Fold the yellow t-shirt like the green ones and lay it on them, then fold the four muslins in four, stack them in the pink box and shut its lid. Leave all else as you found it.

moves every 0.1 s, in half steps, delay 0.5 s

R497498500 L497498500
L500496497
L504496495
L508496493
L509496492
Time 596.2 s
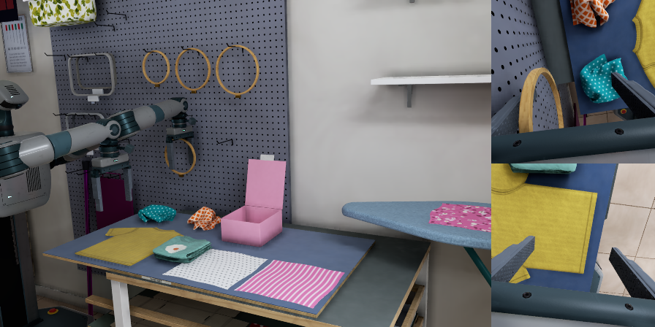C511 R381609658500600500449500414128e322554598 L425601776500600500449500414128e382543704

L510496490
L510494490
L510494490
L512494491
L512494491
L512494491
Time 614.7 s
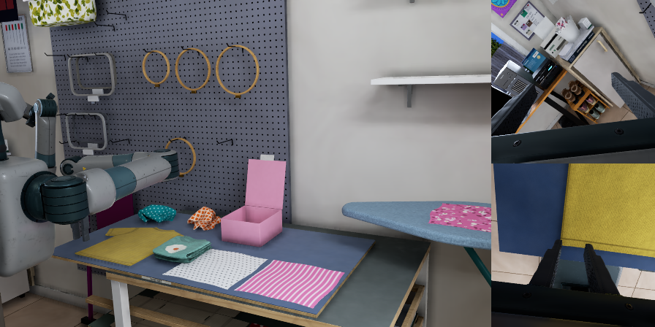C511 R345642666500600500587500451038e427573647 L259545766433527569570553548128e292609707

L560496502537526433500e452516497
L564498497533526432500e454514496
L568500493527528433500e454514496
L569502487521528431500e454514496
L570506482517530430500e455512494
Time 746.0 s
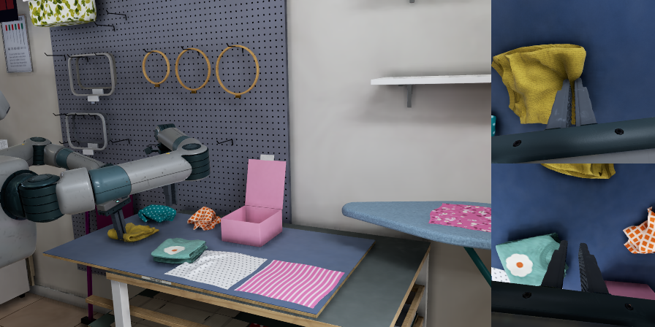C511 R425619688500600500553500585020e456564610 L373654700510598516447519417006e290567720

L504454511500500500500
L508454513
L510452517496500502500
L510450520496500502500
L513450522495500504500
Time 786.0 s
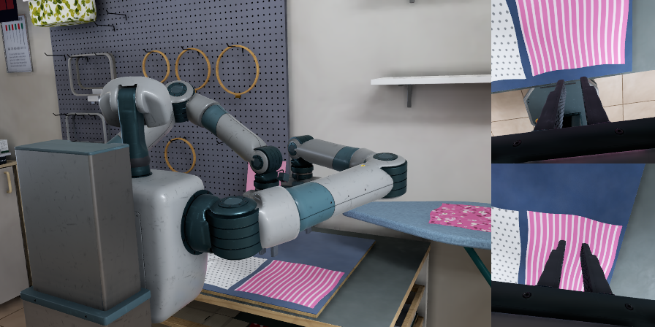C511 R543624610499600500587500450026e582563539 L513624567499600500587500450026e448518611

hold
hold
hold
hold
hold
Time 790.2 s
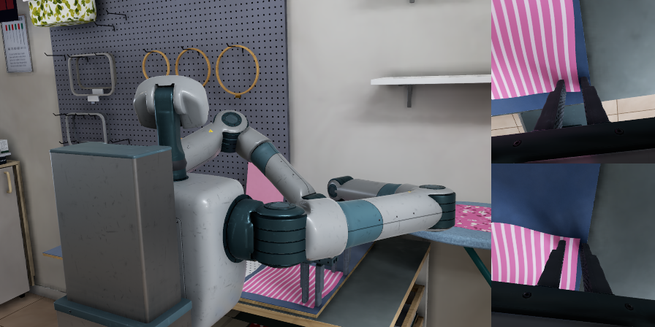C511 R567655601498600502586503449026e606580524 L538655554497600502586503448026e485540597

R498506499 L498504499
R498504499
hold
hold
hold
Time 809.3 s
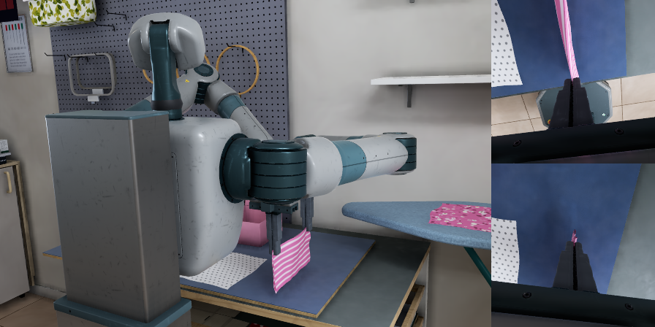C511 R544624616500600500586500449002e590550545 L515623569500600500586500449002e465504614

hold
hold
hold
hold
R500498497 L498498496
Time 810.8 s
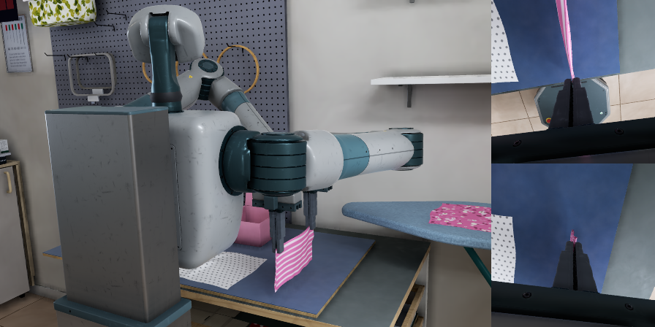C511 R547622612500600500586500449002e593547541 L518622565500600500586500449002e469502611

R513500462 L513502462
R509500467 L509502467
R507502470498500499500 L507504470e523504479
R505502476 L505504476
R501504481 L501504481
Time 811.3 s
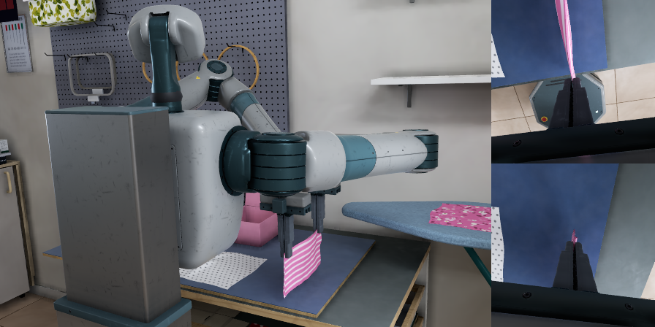C511 R551622604500600500586500449002e599548534 L523622557500600500586500449002e476503606

R499504487 L499506487
R494510495498500496500 L496510495498500496500
R488514503498500493500 L489514502498500493500
R476524512494500491500 L477522511494500491500
R467528518496500489500 L467528518494500491500
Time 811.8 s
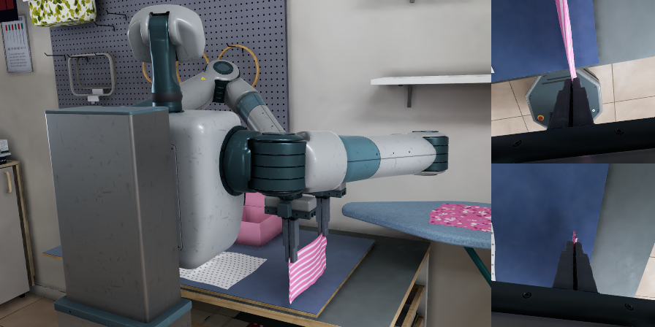C511 R554623598500600500586500449002e603548529 L525623550500600500586500449002e481504601

R462532522494500488500e457510558 L462532522493500490500
R459530522494500488500 L460530520493500490500
R462526522492500487500 L460526520492500487500
R460520520492500487500 L460522520492500487500
R462518522493500485500 L459520519491500486500
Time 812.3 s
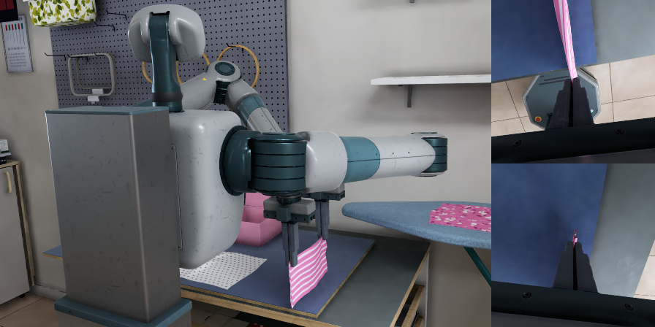C511 R553625597502600498586497449002e601549530 L525625550502600499586497449002e481505602

R459516522492500484500 L457518521491500486500e442528555
R461516523492500484500 L460518520491500486500e436532557
R460518520492500484500 L460518520491500486500e435538554
R463518520492500484500 L460520520491500486500e431542553
R463520520493500485500 L461520519491498486500
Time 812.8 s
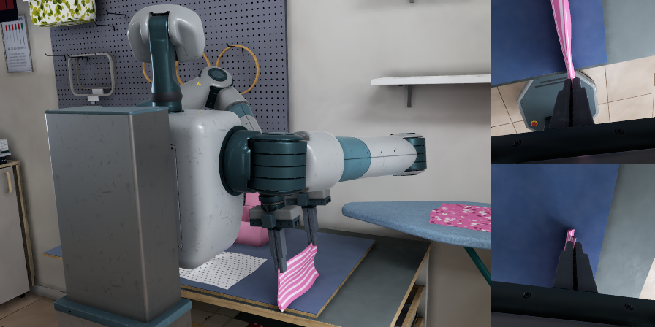C511 R546631601510599493585488449002e593551541 L518631554510599494585488449002e474509610

R466522520492500487500 L464522518491500486500
R467522518492500487500 L465524517492500487500
R467522518492500487500 L468524516493500485500
R468524516493498485500 L468526516492500487500
R469524515493498485500 L469526515492500487500e409570542
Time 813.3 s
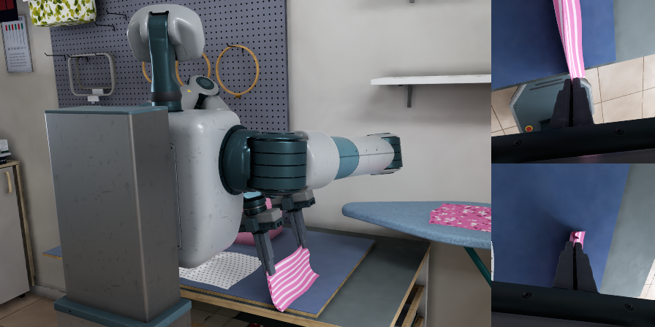C511 R538635605520597488583476450002e581552552 L510635558519597488584477450002e462515621

R471524516493500485500 L471526516492500487500e402576539
R474524515492500487500 L472526514492500487500e402580532
R475524514492500487500 L473526513492500487500
R476524512492500487500 L476524512491500486500
R477524511492500487500 L477524511491500486500
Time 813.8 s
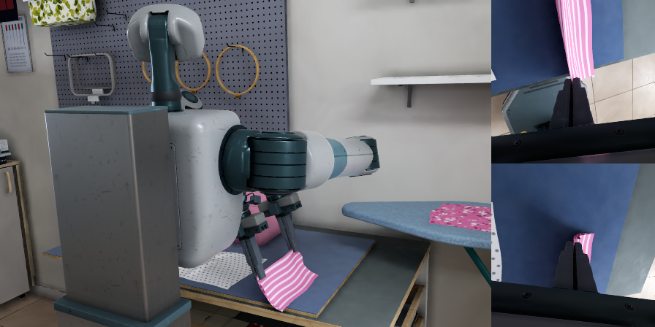C511 R533639609528595483581467451002e569555561 L504639561528595483581468452002e447526630

R480524510492500487500 L479524512492500487500
R480522510492500487500 L480524510492500487500e431540506
R481522509494500488500 L481522509494500488500e438536504
R481520509494500488500 L481520509494500488500e442530502
R484518508496498489500 L482518507496498489500
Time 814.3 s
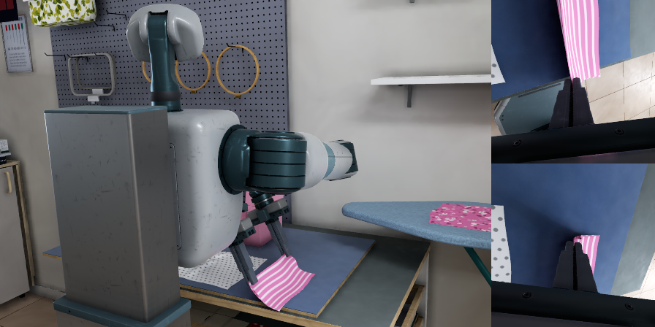C511 R527644612536591478578458454002e557559567 L499644565536591478578458454002e429540636

R484514508497498490500 L482518507494500491500
R485514507496500492500 L482516507496500492500
R486512505498500493500 L485514507496500495500
R490508503 L490510503498500496500
hold
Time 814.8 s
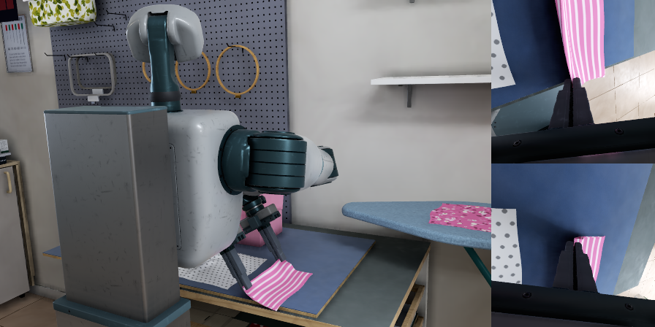C511 R523649615545585473573448456002e544563571 L495649567544585473573448456002e415548638

R498500499
hold
hold
R500498497498500499500
hold
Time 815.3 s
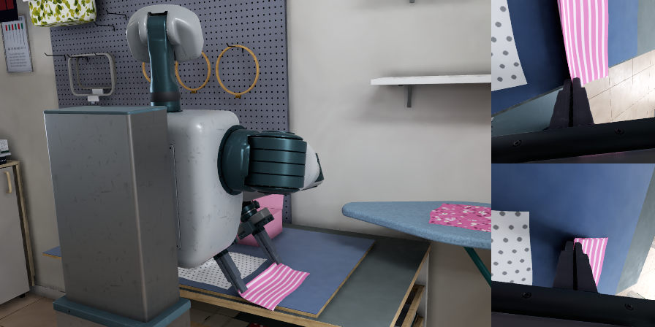C511 R520652616549582471570443458002e535566573 L491652569549582471571443458002e406552638

L502498497
hold
hold
hold
R501498498
hold
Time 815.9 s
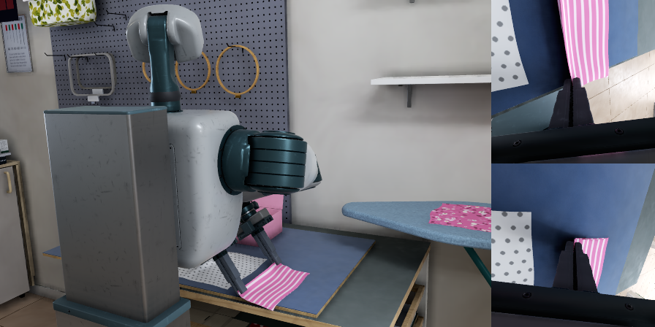C511 R520653616550582471570442458002e534566573 L491653569549582471570443458002e406553637

hold
R500496497500500500510 L500496497500500500506
R498494499500500500512 L498496499500500500512
R497492500 L496494499
R496492502502500501506 L494492501500500500506
R494492501 L494492501
R496492499 L497492500
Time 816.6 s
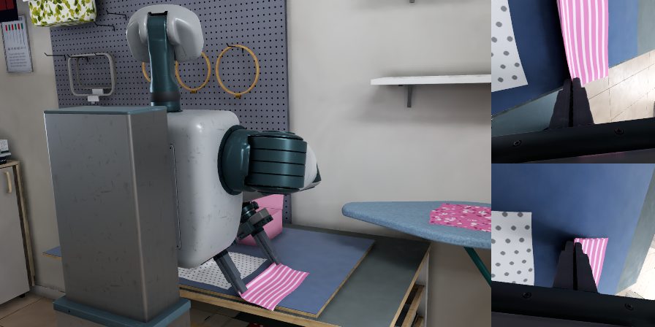C511 R520653617550581470570442458002e534567573 L492653569549582471570443458002e406553637

R498494499500500500500
hold
hold
hold
hold
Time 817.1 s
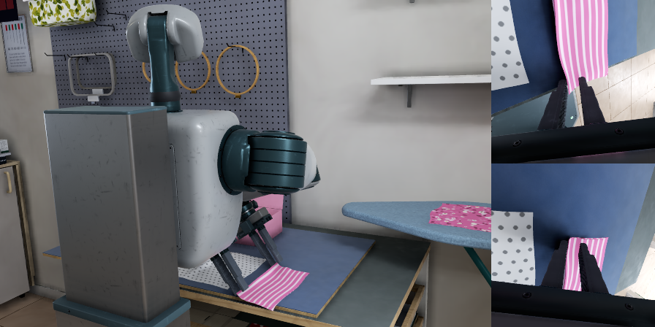C511 R519652617550582471570442458020e534566573 L491652569549582470570443458020e405552638

hold
R501498496
R504498495
hold
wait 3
R490496503 L490496503
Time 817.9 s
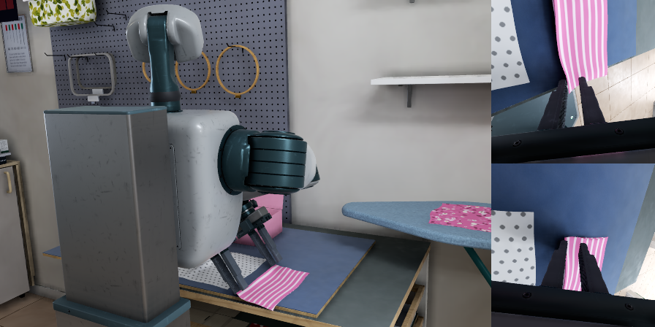C511 R519651617550582470570442458020e533566573 L491651570549582470570443458020e405551638

R481494509 L481496509e471496499
R472492511 L473494513
R471492513 L472494514
R477494508 L480494510
L489496504
hold
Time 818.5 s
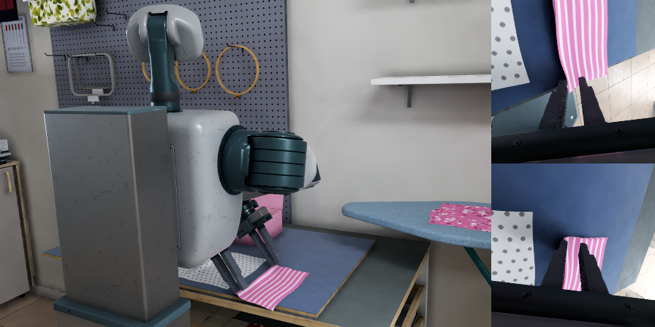C511 R519651617550582470570442458020e534566573 L490651570549582470570443458020e404551638

hold
hold
R498494499e490492503 L500494497
R500482497e490480503 L500482497e496488499
R501462498e492462501 L500464497e496470499
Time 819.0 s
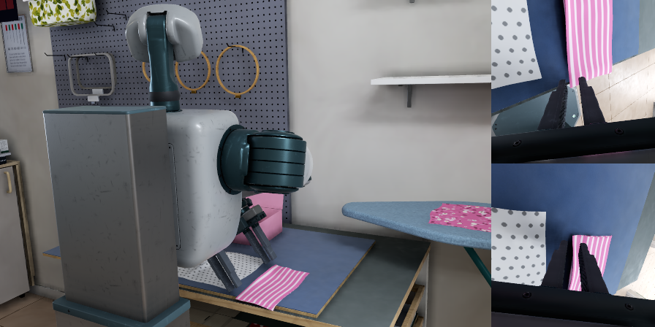C511 R514650619550582470570442458020e528566574 L486650572550582470570442458020e398549637

R501442498e494448501 L500446497e497450500
R502430497e497438500 L500432497e500434500
R501424496e499434502 L501426498e502428501
R502428497e497436500 L501428498e502428501
R500432497e494440501 L501434498e503432500
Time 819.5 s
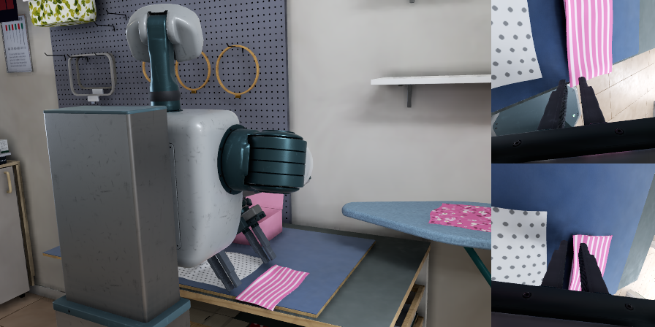C511 R514650620550582470570442458020e527565574 L486650572549582470570442458020e398549637

R500444497e490446500 L500444497e504442501
R500460497e488460499 L500460497e504456501
hold
hold
hold
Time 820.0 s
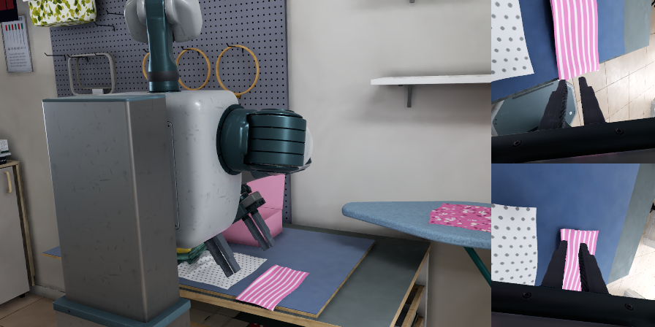C511 R514638620550582471570442458020e528553575 L486638572549582470570443458020e397538637

hold
hold
R509496492500494503500 L501498496507504500500
R515498483502488507503 L498498496512510501500e509498502
R522498477503482510500 L499500494517516500500e512504501
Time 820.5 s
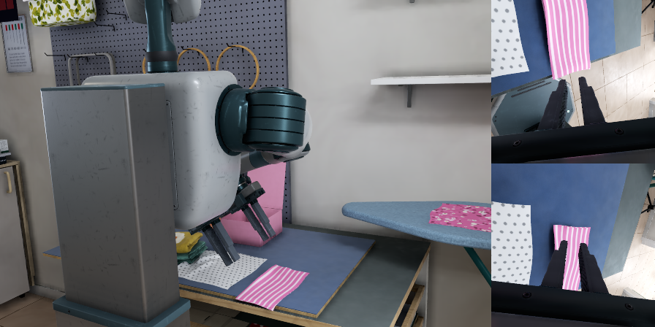C511 R514631620550582470570442458020e527546574 L486631572549582470570443458020e397530637

R526500472505478514500 L498500496519518501503e507514498
R527500467504474515500 L496502495522520501500e506516499
R527500463505472516500 L494504495523522502500e508518499
R525500459505470516500 L494504495524526501500e516512499
R525500456504468518503 L495504494527528500503e523512499
R524502453504466518500 L496504495529528501500e529508501
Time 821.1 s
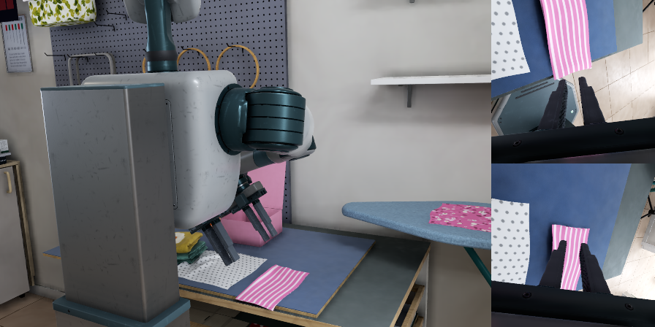C511 R516631618549583474573444461023e533544574 L485631572548583472569445453020e398531637

R522502449505464521500 L496504495532530501500e529512501
R521502448505464521500 L494506495532530501500
R519502444506462522503 L494508495532532501503e534516498
R514502443506460522500 L494508495533532502500e540514500
R509502440506460522500 L495508496533532502500e540520497
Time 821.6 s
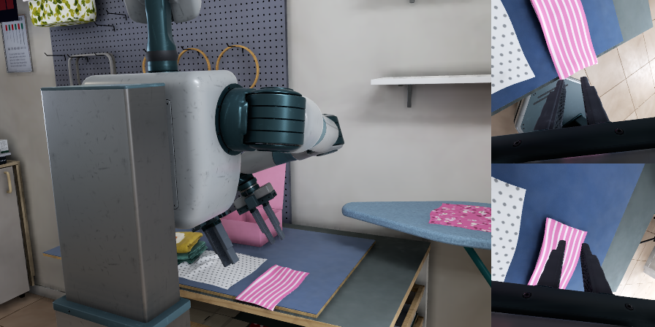C511 R521631612544589486585454475026e551541569 L484632572544587478560454435026e400534637

R504502441505458524500 L495506496536534502500e545520496
R499502440506458522503 L495508496536534502503e539528494
R497502440506458519500 L494508495535536503500e537534490
R492502440506458512500 L495510494534536505500e534538490
R491502438506458505500 L495510494532536507500e544530490
